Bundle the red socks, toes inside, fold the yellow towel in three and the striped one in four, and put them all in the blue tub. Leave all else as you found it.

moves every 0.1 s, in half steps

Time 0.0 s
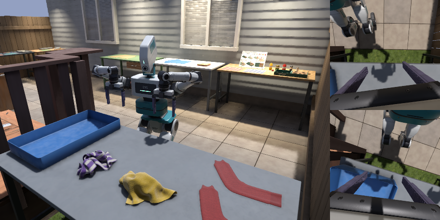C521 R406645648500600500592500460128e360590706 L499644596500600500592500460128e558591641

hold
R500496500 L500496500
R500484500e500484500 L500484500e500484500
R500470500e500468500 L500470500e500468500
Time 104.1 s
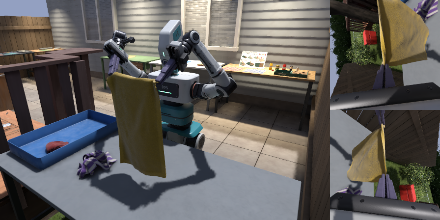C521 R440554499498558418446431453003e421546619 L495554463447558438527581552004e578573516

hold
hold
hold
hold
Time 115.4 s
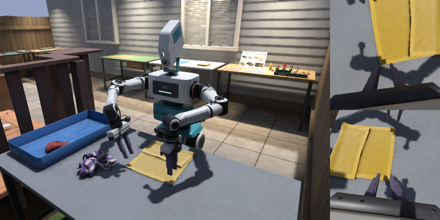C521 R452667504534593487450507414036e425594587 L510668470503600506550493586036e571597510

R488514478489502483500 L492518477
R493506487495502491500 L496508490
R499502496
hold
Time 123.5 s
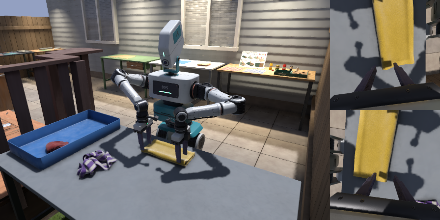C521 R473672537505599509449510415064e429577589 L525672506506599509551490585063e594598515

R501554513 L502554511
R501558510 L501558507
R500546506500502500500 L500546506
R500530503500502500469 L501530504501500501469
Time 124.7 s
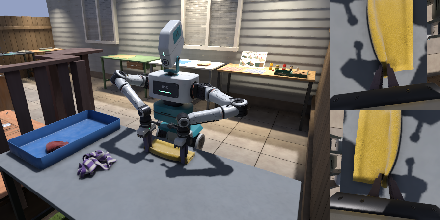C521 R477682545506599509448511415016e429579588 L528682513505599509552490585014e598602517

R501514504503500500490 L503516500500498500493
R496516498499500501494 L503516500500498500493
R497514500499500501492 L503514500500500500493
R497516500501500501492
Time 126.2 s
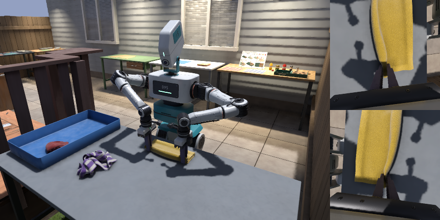C521 R477681545506600508448510415010e429578589 L528681514505600508552491585014e599602517

R509454522486500505500 L515452522487500509500
R513424526480500505500 L515424525484500512500e553474531
R508412517481502503500 L507414513484500512500e543474526
R496414498483504502500 L493416493487502512500e521476516
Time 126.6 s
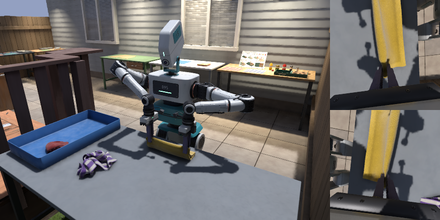C521 R479667549503600494448497415008e427564596 L531667518496600496552505585014e609598523

R481422477487506501500 L475422466490504509500
R469426460490506498500 L461426449491506505500
R461430449492506500500 L453428437491506505500
R458430446492508500500 L450430434491508505500
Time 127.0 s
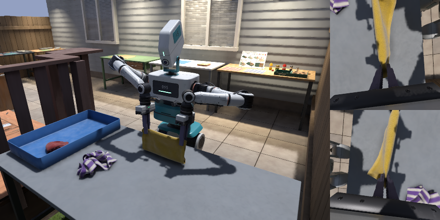C521 R474652543503599486444490418008e424557604 L525652510491599490555513582014e605593521

R460432447490508498500 L451434431491508505500
R458440446490508498500 L449440430490508507500
R459452443489510500500e504494504 L444450427487508509500e460476486
R459462440489512500500 L440462422484510509500
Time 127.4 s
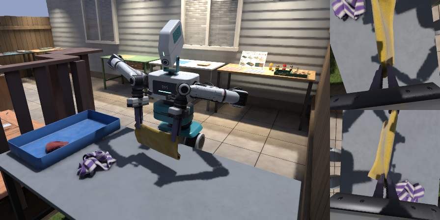C521 R464637530503598478438485423008e422556606 L512637492484597484560522577014e595588517

R459470437489514500500 L438470418481512509500
R457478436489516500500 L434476417480514510500
R457480436489516500500 L434480414480514510500
R457480436486514499500 L436480415480514510500
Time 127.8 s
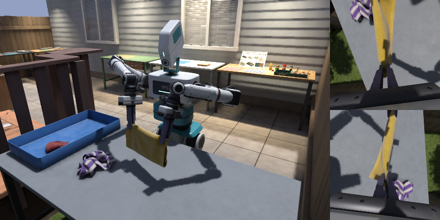C521 R455631516501596471430480431008e423558604 L498631474476593473565536567012e584586513

R456478437486514499500 L434480417480512510500
R456478437487514498500 L433480415478512509500e449496492
R457478436487516498500 L433480415478512509500e445494493
R459480437486516497500 L434478414478512509500
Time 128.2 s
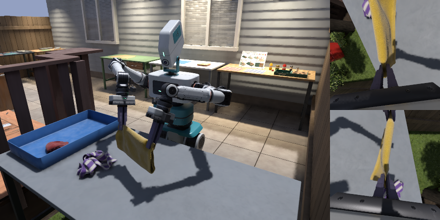C521 R445626502499593462423475441008e425561599 L483626456467587463568549554012e572585511

R457478436486514497500 L436480415477512508500
R457478436486514497500 L434478417477512508500
R460478439487514498500 L437480419479512506500
R463480445489512497500 L442482425479510506500
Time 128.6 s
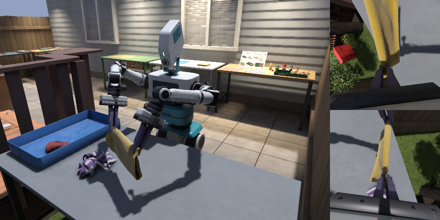C521 R436621488497589454416473452008e429567593 L469621438459579455570559539012e556586512

R472484458490508498500 L457486442483506505500
R480490472493506498500 L472492461489504502500
R491494487 L487496480493502501500
hold
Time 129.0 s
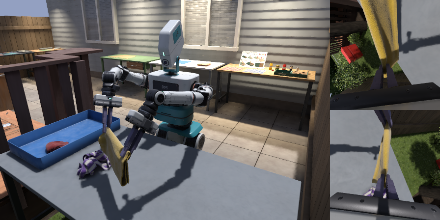C521 R432619482497587451414473457008e432571589 L462619429455574450570564532012e545586514

R500498500499502501500
hold
hold
hold
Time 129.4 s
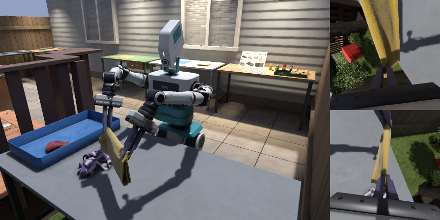C521 R432619481497587450414472457008e432571589 L462619429455574449570564531012e545586513

hold
hold
hold
hold
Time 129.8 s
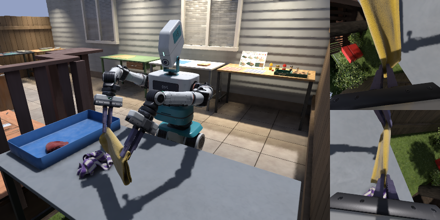C521 R432619481497587450414472457008e432571590 L462619429455574449570564531012e545586513

hold
hold
B500500499
B500500495
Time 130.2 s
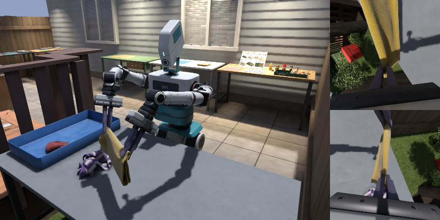C521 R432619482496587450414472457008e432570590 L462619429455574449570564531012e545586513

B499500487
B499500477
R497500503 L497498500 B499500468
R496500501 L496500501 B498500460
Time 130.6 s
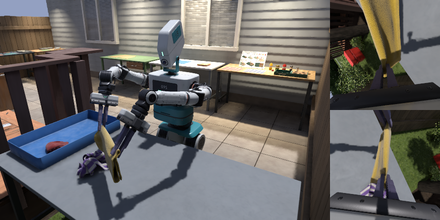C521 R422619488493587451411472463008e430570596 L449619433452574453572564527012e538586513

B498500452
B498500445
R499498501 B497500439
R497500503 L497500500 B497500433
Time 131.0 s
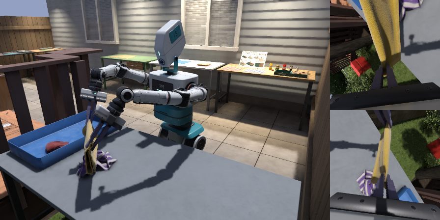C521 R400619507485587452407472478008e426571612 L418619449445574461576564514012e518586512

B497500428
R499498501500502500500 B497501425
B497501422
L501498499 B497500421
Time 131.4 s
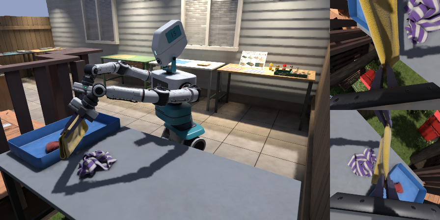C521 R376619539475587457404472500008e425570636 L380619479438574475577564497012e492586518

R500500503 B496500420
B496500420
B497500421
B497500424
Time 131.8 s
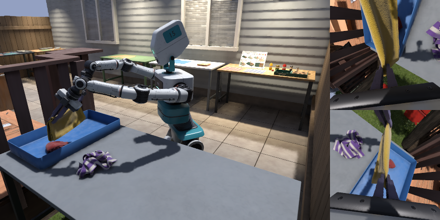C521 R359619579465587464407472524008e430570661 L348619519433574491574564478011e466586530

B497500428
B497500432
R501498499 B497501437
B498501444
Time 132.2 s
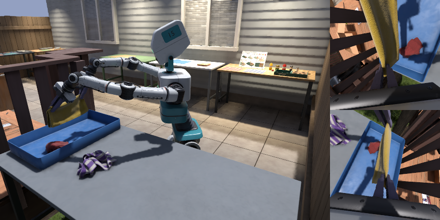C521 R353619615458587473414472543008e439570680 L329619559433574505568564463011e447586544

L500500497 B498500451
L500500497 B498500458
R500500500 B498500466
L502500496 B499500475
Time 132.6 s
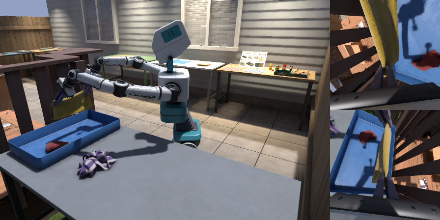C521 R353619638455587478421472554008e447570691 L322619586434574514562564454011e437586555

R500500497 B500500484
R500500497500500500500 L499500496 B500500493
hold
hold
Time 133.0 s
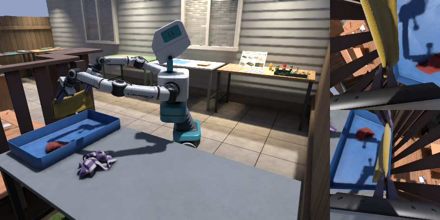C521 R353619643454587479422472556008e449571693 L321619591434574516560564453011e435586558

hold
L500500500
hold
hold
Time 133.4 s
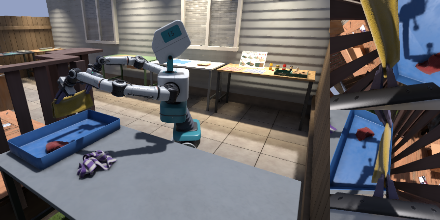C521 R353619643454587480422472556008e449571693 L321619591434574516560564453011e435586557

R500500500500500500500 L500500500
hold
hold
hold
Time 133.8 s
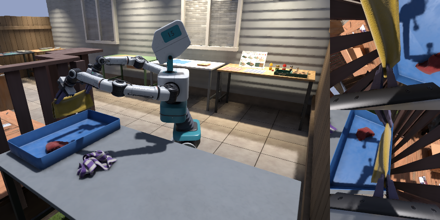C521 R353619643455587479422472555008e449571693 L321619591434574516560564453011e435586557

hold
hold
hold
hold
